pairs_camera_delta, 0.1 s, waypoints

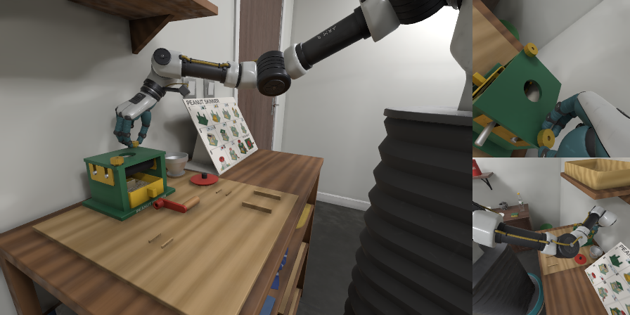R -296 -48 646, -23 89 40, -52 24 -82, 19, tips 15 31 124, 24 65 125, 7 64 125, -10 40 63, -21 39 57. Base. Camera 303, 2 -96 -29

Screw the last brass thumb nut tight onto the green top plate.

position x=+0 y=+0 z=+0 rotation rx=-0.7 ry=+23.1 rz=+7.0 grip=-15 thumb thumb_x=+1 thumb_y=+11 thumb_z=-3 index index_x=-1 index_y=-7 index_z=-2 middle middle_x=+0 middle_y=-5 middle_z=-2 ring ring_x=+0 ring_y=+0 ring_z=-3 little little_x=+1 little_y=+0 little_z=-3 | base forward=+0 left=+0 turn_left=+0.0
